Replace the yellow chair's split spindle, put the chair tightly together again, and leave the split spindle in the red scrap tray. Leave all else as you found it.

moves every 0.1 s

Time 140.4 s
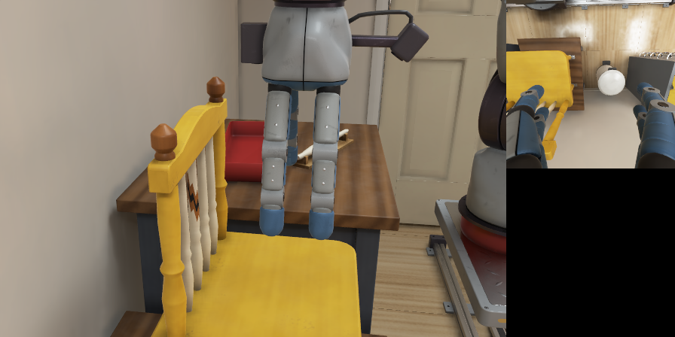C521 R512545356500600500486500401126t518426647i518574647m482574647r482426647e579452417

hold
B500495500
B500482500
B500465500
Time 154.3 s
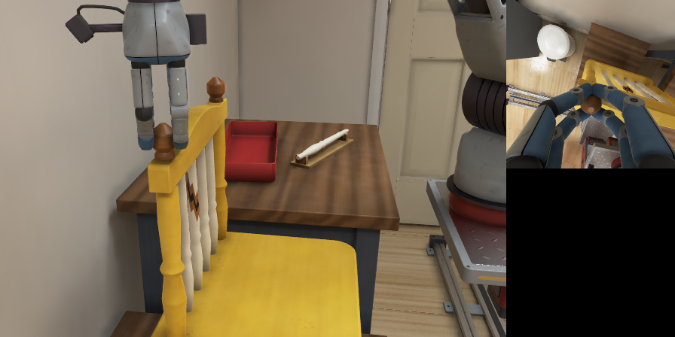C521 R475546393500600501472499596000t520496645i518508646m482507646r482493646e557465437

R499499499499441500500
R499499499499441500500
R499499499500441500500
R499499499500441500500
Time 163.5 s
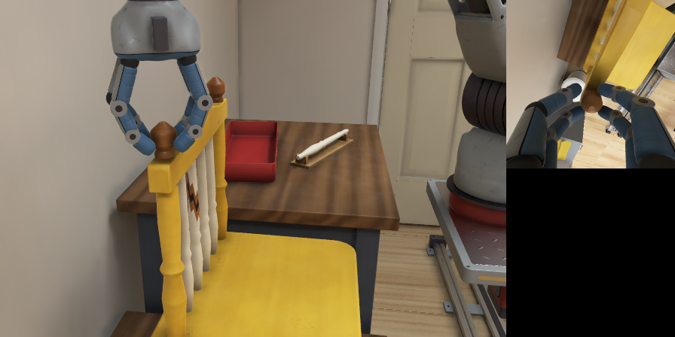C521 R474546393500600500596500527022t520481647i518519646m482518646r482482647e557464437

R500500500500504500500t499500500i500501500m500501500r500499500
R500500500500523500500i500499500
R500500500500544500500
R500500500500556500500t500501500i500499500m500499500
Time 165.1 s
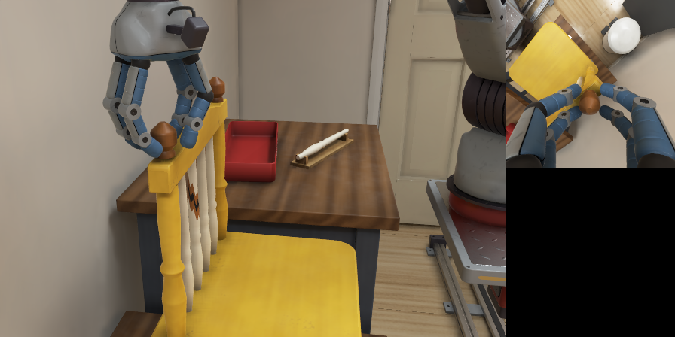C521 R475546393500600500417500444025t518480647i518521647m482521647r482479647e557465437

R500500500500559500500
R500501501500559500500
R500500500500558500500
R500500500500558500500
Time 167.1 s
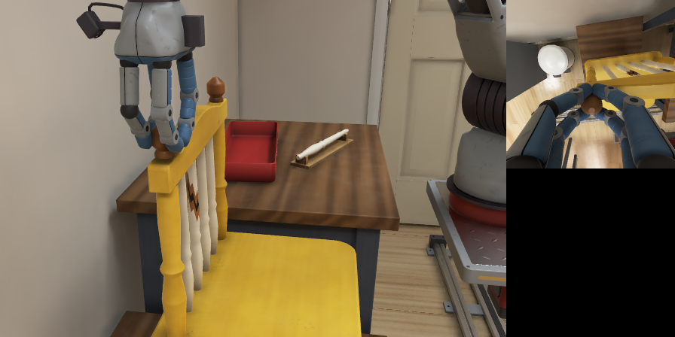C521 R475546393500600500515500599000t519495646i518509647m482510646r482493646e557465437

R500498500500443500500
R500498500499443500500
R499498500499442500500
R499498500500443500500
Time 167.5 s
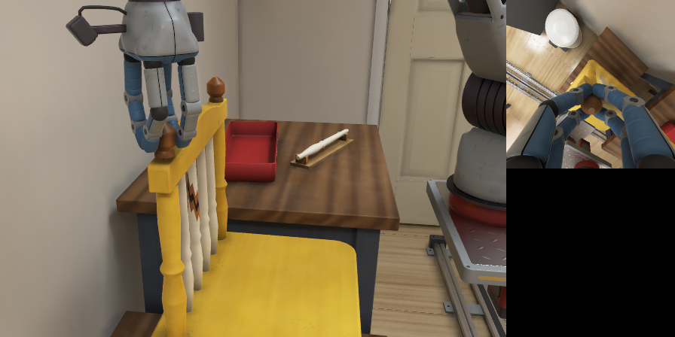C521 R475546393500600500438500579000t519495646i518509647m482510646r482493647e557464437

R499498500500443500500
R499498499500443500500
R499498499499443500500
R499498499499443501500
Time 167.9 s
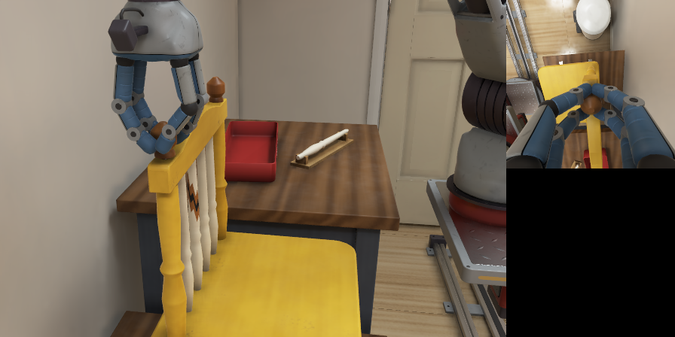C521 R475546393501600501400500509000t519495646i518509647m482509646r482493647e557465437

R499497499499443501500
R499497499500442500500
R499497499500442500500
R499497499500443500500
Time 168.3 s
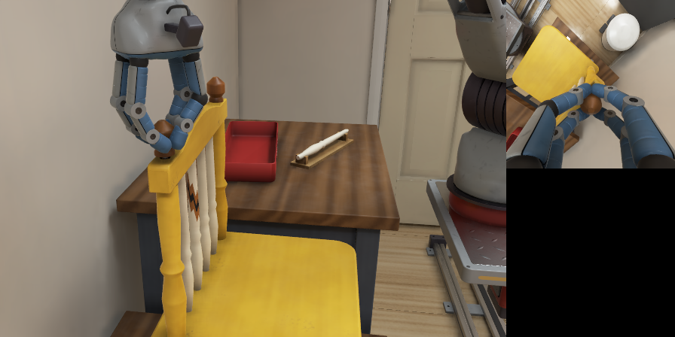C521 R475546393500600501425501434000t519495646i518508647m482509646r482493647e557464437

R499499499499443500500
R500499499499443500500
R500499499499447500500
R500499499500466500500
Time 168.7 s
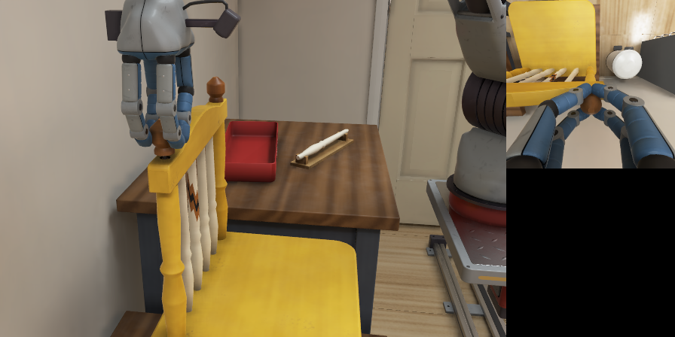C521 R475545393500600500495500400000t520495646i518508647m482509646r482493647e557464437

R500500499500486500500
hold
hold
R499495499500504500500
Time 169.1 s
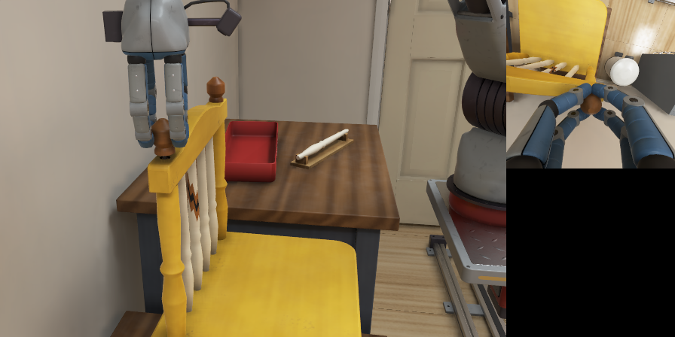C521 R475545393500600500507500400000t520495646i518508647m482509646r482493647e557464437

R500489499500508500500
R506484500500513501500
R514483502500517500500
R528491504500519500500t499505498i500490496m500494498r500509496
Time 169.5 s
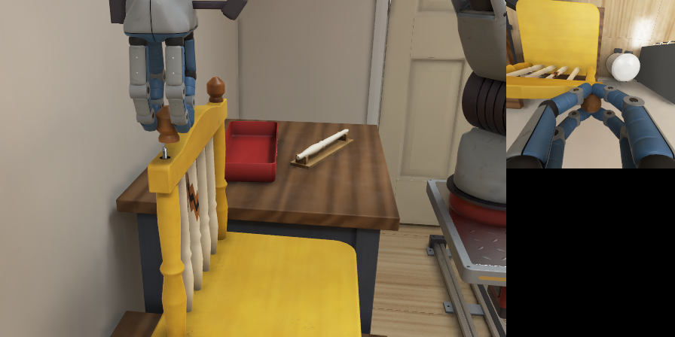C521 R477540393500600500491500400000t520495646i518508647m482507645r482494646e560462438

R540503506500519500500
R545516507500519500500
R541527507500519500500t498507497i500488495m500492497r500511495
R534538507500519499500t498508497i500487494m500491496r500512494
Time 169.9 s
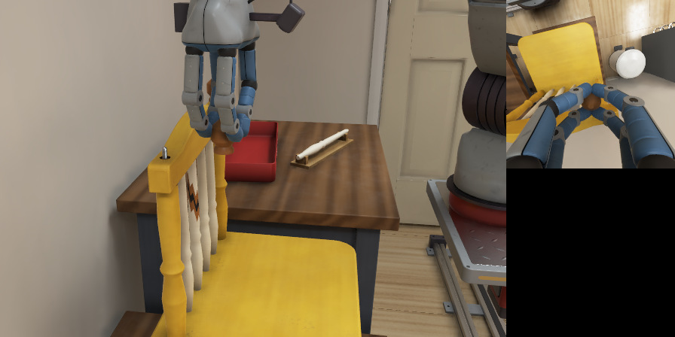C521 R494545396499600500465500406000t520495646i518509647m482508646r482494646e572455443

R530544506500519499500t498509496i500485493m500489495r500513493
R526549506500519500500
R525549506500519500500
R521551506500519500500r500514494
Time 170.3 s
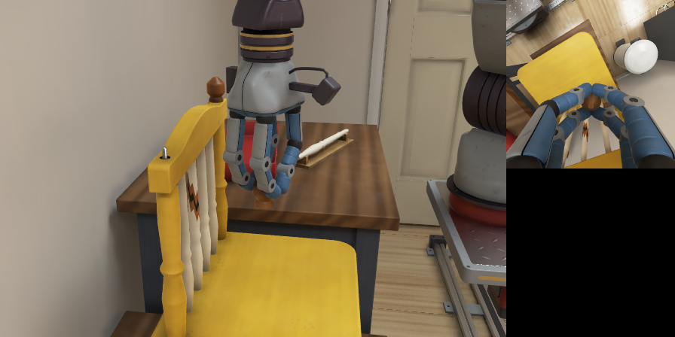C521 R505565399500600500441500419000t520496646i518509647m482508645r482494646e575454443

R519551504500519500500
R515552502500518500500
R512554501500518500500
R508555500500519500500
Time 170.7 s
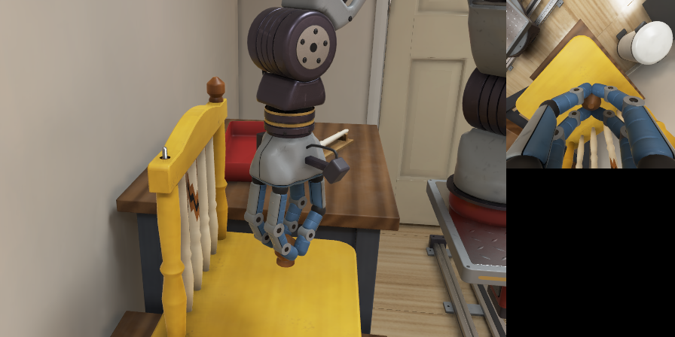C521 R512587400500600501422500438000t520496646i518509647m482508645r482494647e569458438

R506552499500519500500
R504545499500519500500
R504537500499519500500
R502526500499518501500
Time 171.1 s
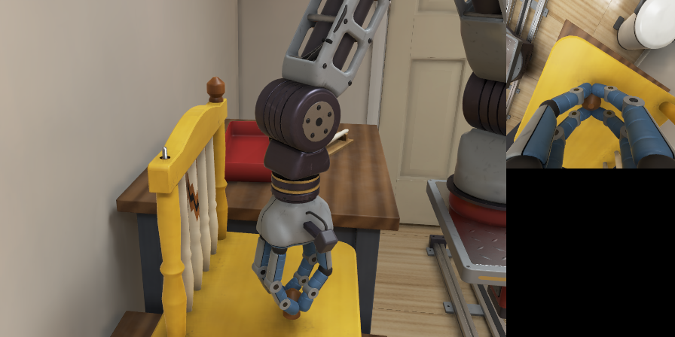C521 R514606400500600500408501462000t520496646i518509647m482508645r482494647e560465431

R501517500500516501500t499507496i500487494m500491496r500512494
R501509500500512500500t499506497i500489495m500493497r500510495
R500510500500508499500
R500510500500504500500t499500499i500495498m500498499r500503498
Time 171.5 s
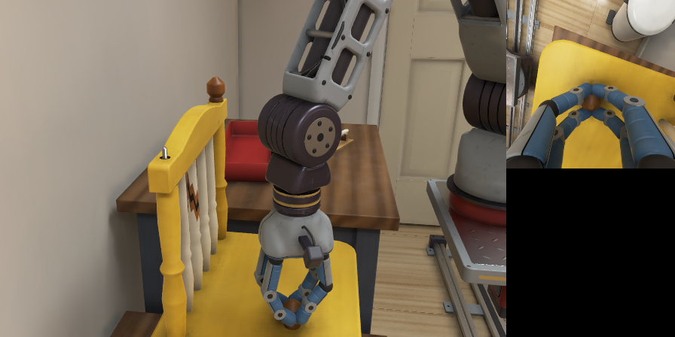C521 R514609400500600500402500478000t520496646i518508646m482508645r482494646e558467430

Rt499488501i500508500m500509501r500490501
R501510500t499480501i500516501m500517501r500482501
Rt499479502i500518502m500517502r500481502
Rt499487500i500513501r500486501
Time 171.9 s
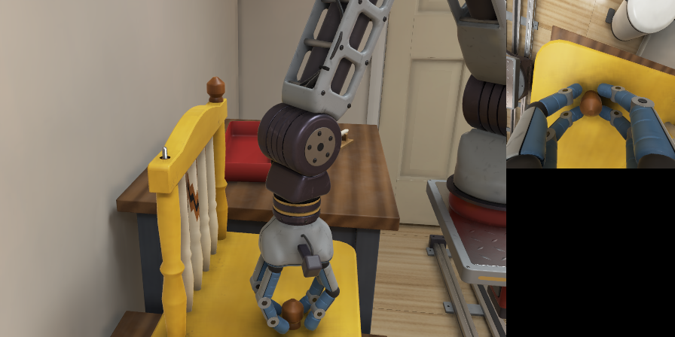C521 R514611400500600500402500480026t519478647i518520646m482521646r482480646e556468428

Rt499496500i500505500m500504500r500495500
Rm500501500r500499500
Rt500501500
Rt500501500
R500500500
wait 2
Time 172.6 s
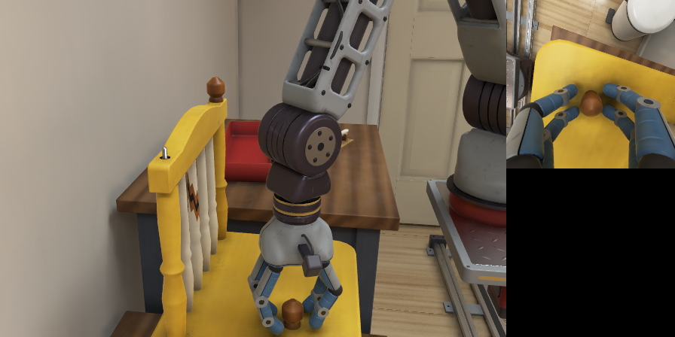C521 R514611400500600500402500480035t518475647i518525647m482525647r482475646e557468429

R500494500500504500500
R500485501500508499500
R500473506500513499500
R499465512500517500500
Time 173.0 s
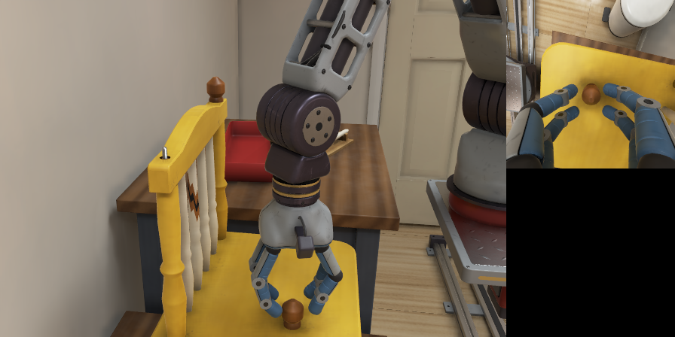C521 R514604401500600500400500494035t518475647i518525647m482525647r482475646e560465431

R498459522500519500500
R497457532500520500500
R497456537500520500500
R497456538501519500500
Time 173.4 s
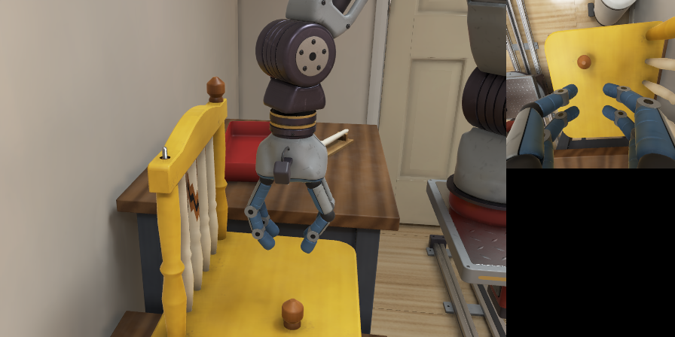C521 R513586414500600499402500522035t518475647i518525647m482525647r482475646e571456444

R496457538501519499500
R495456537501520499500
R493456536501520500500
R491456535501519500500
